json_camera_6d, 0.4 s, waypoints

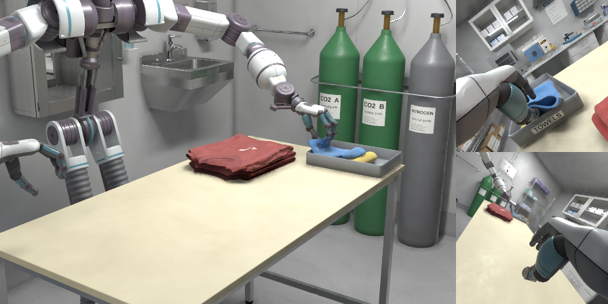R -488 75 1739, 44 76 47, 77 -59 24, 60, tips 21 18 153, 30 98 155, 6 98 155. L 373 -54 2514, 37 93 -5, -66 31 68, 26, tips 22 -35 153, 30 -81 155, 6 -81 154. Base. Camera 764, 0 -96 -29
{"right": {"position": [-0.488, 0.075, 1.739], "rotation": [-0.467, -0.255, 0.846, 0.767, -0.593, 0.245], "gripper": 0.060, "thumb": [0.021, 0.018, 0.153], "index": [0.030, 0.098, 0.155], "middle": [0.006, 0.098, 0.155]}, "left": {"position": [0.373, -0.054, 2.514], "rotation": [-0.646, 0.222, -0.730, -0.665, 0.305, 0.682], "gripper": 0.026, "thumb": [0.022, -0.035, 0.153], "index": [0.030, -0.081, 0.155], "middle": [0.006, -0.081, 0.154]}, "base": [0.000, 0.000, 0.000]}

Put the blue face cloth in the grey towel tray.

{"right": {"position": [-0.488, 0.075, 1.739], "rotation": [-0.467, -0.255, 0.847, 0.767, -0.594, 0.244], "gripper": 0.060, "thumb": [0.021, 0.018, 0.153], "index": [0.030, 0.098, 0.155], "middle": [0.006, 0.098, 0.154]}, "left": {"position": [0.380, -0.043, 2.512], "rotation": [-0.619, 0.230, -0.751, -0.773, -0.014, 0.634], "gripper": 0.026, "thumb": [0.022, -0.034, 0.153], "index": [0.030, -0.081, 0.155], "middle": [0.006, -0.081, 0.154]}, "base": [0.000, 0.000, 0.000]}
